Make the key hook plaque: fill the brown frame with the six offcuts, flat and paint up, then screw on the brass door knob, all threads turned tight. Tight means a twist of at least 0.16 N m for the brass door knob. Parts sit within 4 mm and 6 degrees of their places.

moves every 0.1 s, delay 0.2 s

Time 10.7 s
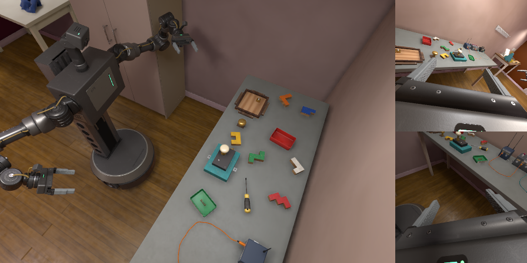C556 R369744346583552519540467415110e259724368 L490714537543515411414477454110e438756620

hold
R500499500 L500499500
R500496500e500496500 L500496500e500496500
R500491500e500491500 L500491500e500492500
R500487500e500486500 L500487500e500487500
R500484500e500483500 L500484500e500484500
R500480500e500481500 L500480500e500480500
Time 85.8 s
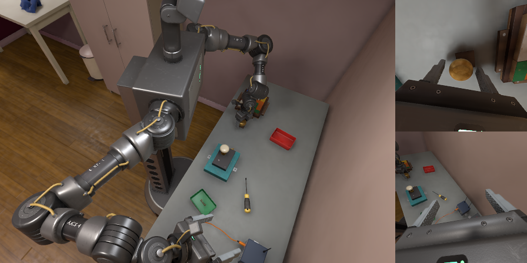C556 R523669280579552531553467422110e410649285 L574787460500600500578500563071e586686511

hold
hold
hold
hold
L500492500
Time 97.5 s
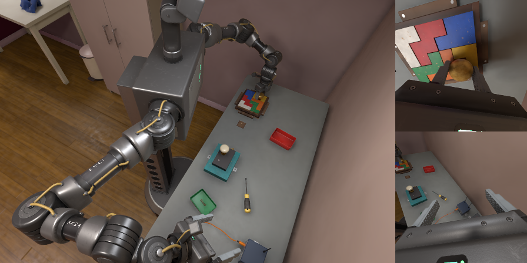C556 R523668280579552531553467422110e410649285 L609782512500600500591500541051e567684545

L500500500500557500500
L500500500500557500500
L500500500500557500500e504491499
L500500500500557500500
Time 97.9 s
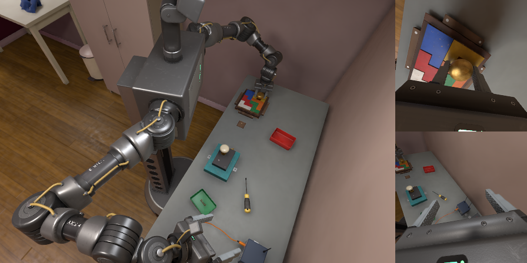C556 R523669280579552531553467422110e410649285 L609782512500600500592500460051e568682544

L500500500500558500500
L499500500500557500500
L499500500500557500500
L499500500500557500500e504491498
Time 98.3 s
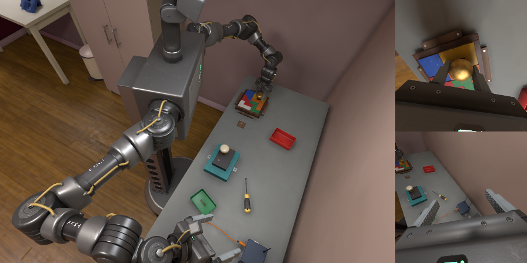C556 R523669280579552531553467422110e410649285 L609782512500600500523500403051e570679543

L500500500500557500500
L500500500500557500500
L500500501500557500500
L500500501500557500500
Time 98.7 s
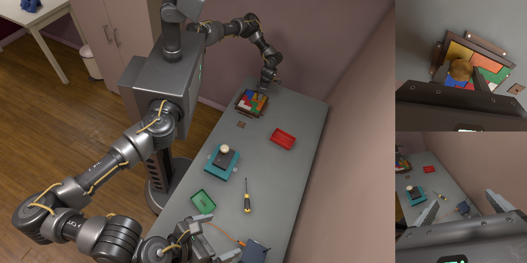C556 R523669280579552531553467422110e410649285 L609783512500600500443500418051e572675542

L500500501500557500500e506490496
L500500501500557500500
L500500501500557500500
L500500501500557500500
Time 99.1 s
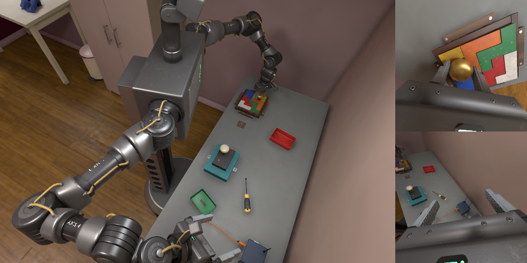C556 R523669280579552531553467422110e410649285 L609783512500600500403500477051e574672541

L500500501500553500500
L500499501500538500500
L500499500500520500500
hold
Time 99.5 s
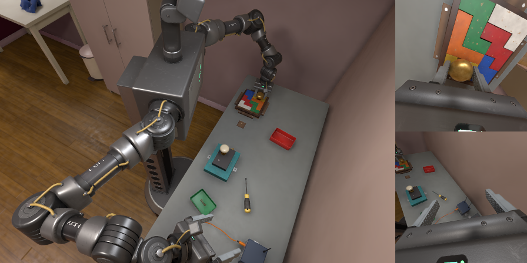C556 R523669280579552531553467422110e410649285 L609783512500600500413500550051e575669540

L500499500500502500500
hold
hold
hold
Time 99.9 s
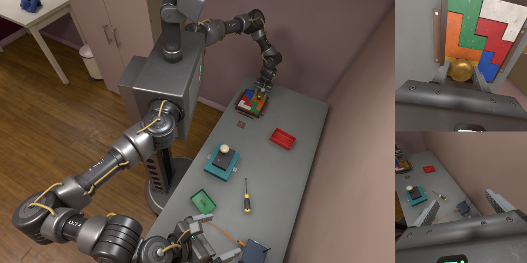C556 R523668280579552531553467422110e410649285 L609783512500600500415500553051e575669540

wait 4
L501498500500477500510
L501498500500454500508
L500499500500443500500
L499499500500443500500e498505502
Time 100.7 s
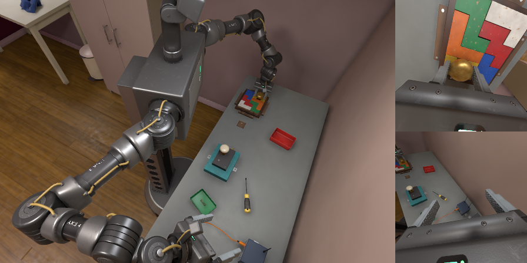C556 R523668280579552531553467422110e410649285 L609783512500600500403500523055e574670541

L499500500500443500500
L500500499500443500500
L500500500500443500500
L500500501500443500500
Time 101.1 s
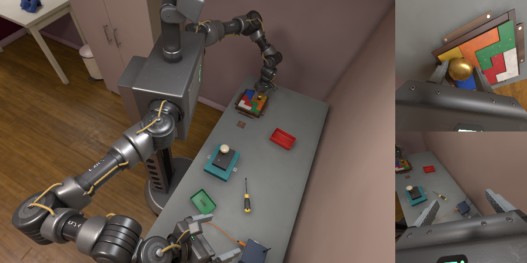C556 R523669280579552531553467422110e410649285 L609782512500600500418500443059e573673542

L499500501500443500500
L500500500500443500500
L500500499500443500500
L500500499500443500500
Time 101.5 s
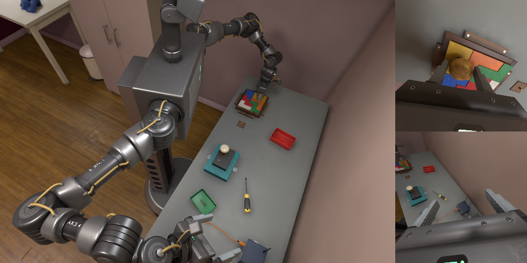C556 R523668280579552531553467422110e410649285 L609782512500600500497500400059e571677543

L500500500500443500500e497506501
L500500500500443500500
L500500500500443500500
L499500500500443500500
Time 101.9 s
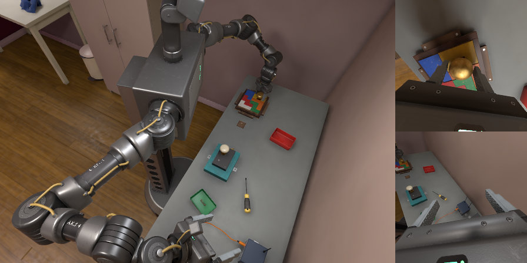C556 R523669280579552531553467422110e410649285 L609782512500600500572500430059e569680544

L500500500500443500500e497505501
L500500500500444500500
L501500500500443500500
L499501500500443500500
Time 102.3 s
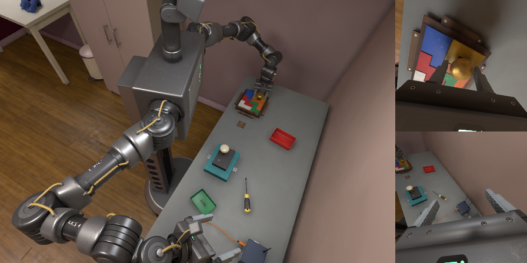C556 R523668280579552531553467422110e410649285 L609782512500600500600500496059e568682544

L499500500500444500500
L500500500500443500500e498504500
L500500500500443500500
L501500499500443500500
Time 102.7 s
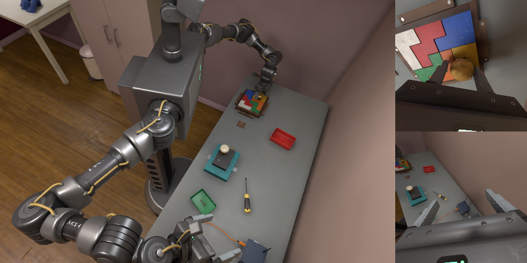C556 R523668280579552531553467422110e410649285 L609782512500600500563500578059e566685545

L500500500500443500500
L500500500500443500500
L500500500500443500500
L499500500500447500500e498505500
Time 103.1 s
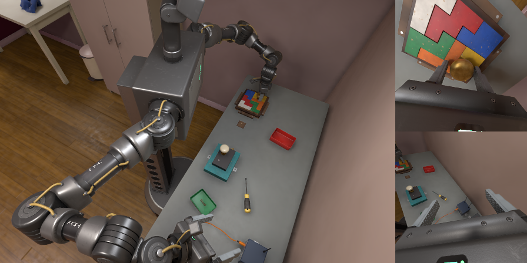C556 R523669280579552531553467422110e410649285 L609782512500600500484500599059e565688545

L500500500500462500500
L500500500500484500489
L500500500500516500500
L500500500500542500500
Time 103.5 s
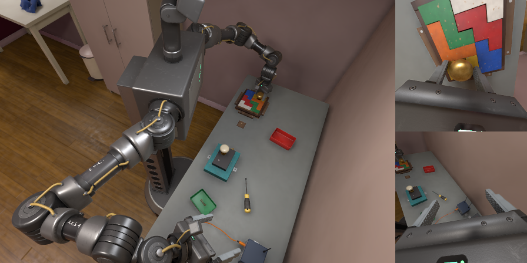C556 R523668280579552531553467422110e410649285 L609782512500600500444500583059e564690545

L500499500500554500500
L501499500500557500500
L501499500500558500500e505490500
L501499499500558500497
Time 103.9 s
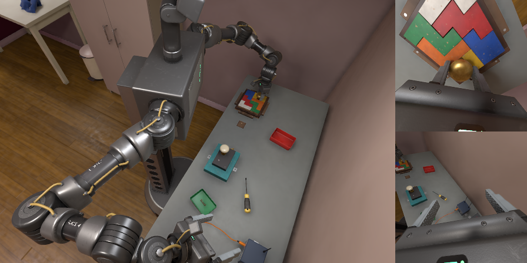C556 R523668280579552531553467422110e410649285 L609782512500600500510500600050e565688545

L500499499499557500500
L500499499499557500500
L500499499500557500500
L500499499500557500500
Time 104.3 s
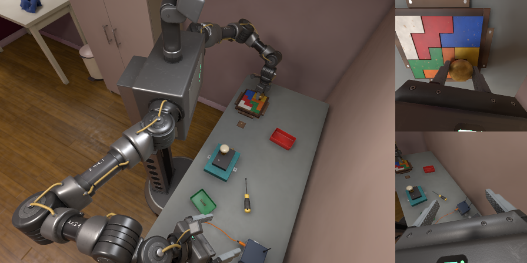C556 R523668280579552531553467422110e410649285 L609782512500600500581500559050e566685545

L500499499500557500500e506490498
L500499499500556500500
L500499499500557500500
L500499500500557500500
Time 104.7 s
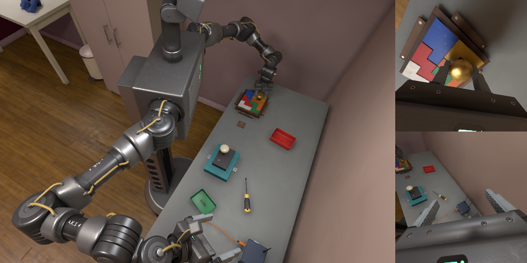C556 R523668280579552531553467422110e410649285 L609783512500600500598500480050e568681544

L499499500500557500500
L499499500500557500500
L499499500500556500500
L499499500500557500500
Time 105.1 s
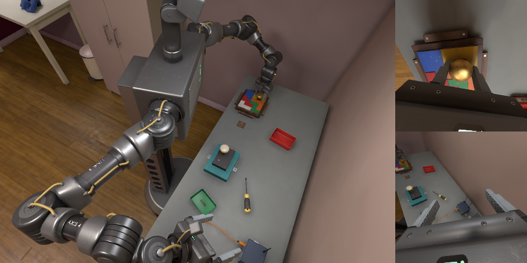C556 R523669280579552531553467422110e410649285 L609783512500600500542500409050e569679544

L499499500500557500500e506489497
L500499500500557500500
L500499501500557500500
L500499501500556500500
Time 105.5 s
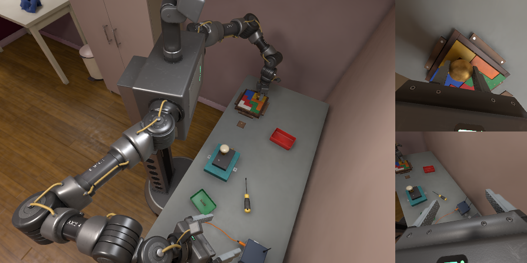C556 R523668280579552531553467422110e410649285 L609783512500600500470500404050e572676543

L500499501500556500500
L500499500500557500500
L500499500500558500500
L500499500500558500500
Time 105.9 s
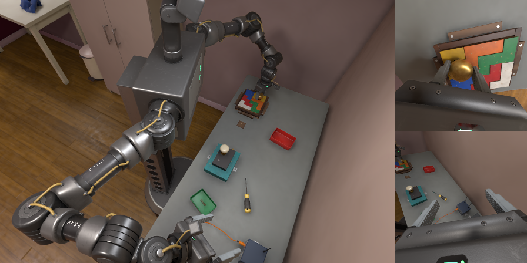C556 R523668280579552531553467422110e410649285 L609783512500600500406500467050e573673542

L500499500500556500500e506490495
L501499500500553500500
L501499500500538500500
L501499500500520500500
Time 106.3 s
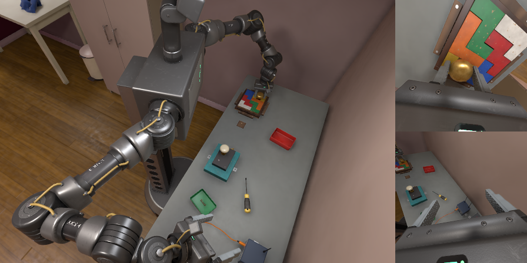C556 R523668280579552531553467422110e410649285 L609783512500600500407500536050e575669540

L500499500500508500500
hold
hold
L500499500500476500508
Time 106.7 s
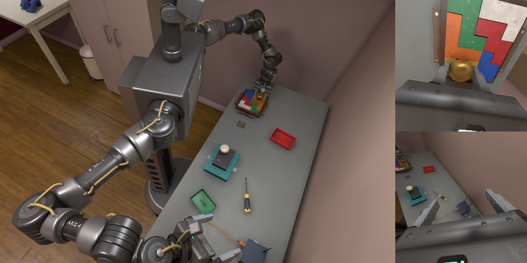C556 R523668280579552531553467422110e410649285 L609783512500600500415500553050e576669539

L500499500500453500500
L500499501500444500500
L500500501500443500500
L499500500500443500500e495506504
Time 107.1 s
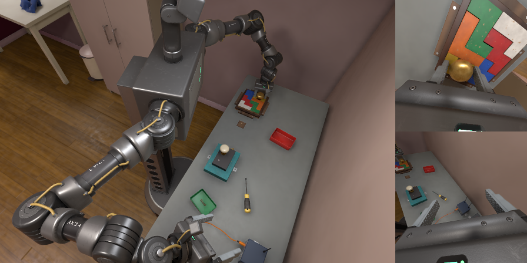C556 R523668280579552531553467422110e410649285 L609782512500600500400500502058e574671541

L500500500500443500500
L500500500500443500500
L500501500500443500500
L499500500500443500500
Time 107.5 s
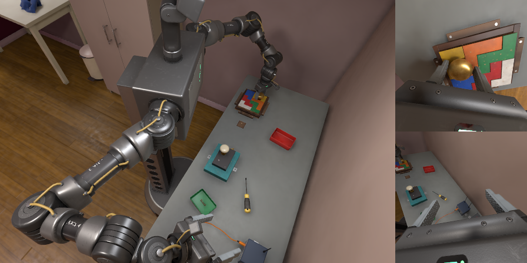C556 R523669280579552531553467422110e410649285 L609782512500600500431500428058e572674542

L499500500500443500500
L500500500500443500500e498505501
L500500500500443500500
L500500500500443500500
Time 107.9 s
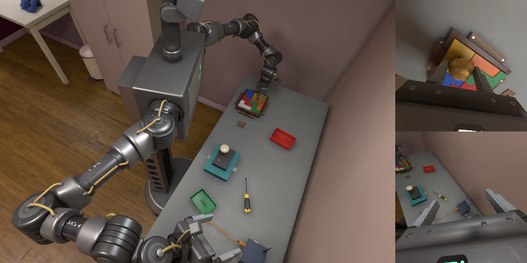C556 R523668280579552531553467422110e410649285 L609783512500600500507500400058e570678543

L500500500500443500500
L500500500500443500500
L500500500500443500500
L500500500500443501500
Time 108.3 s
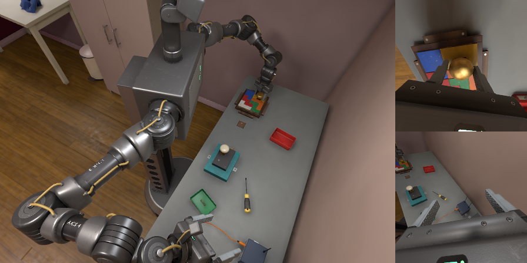C556 R523668280579552531553467422110e410649285 L609782512500600500578499438058e568681544

L500500500500443501500e498505500
L500500500500443500500
L500500500501444500500
L500500500500443500500
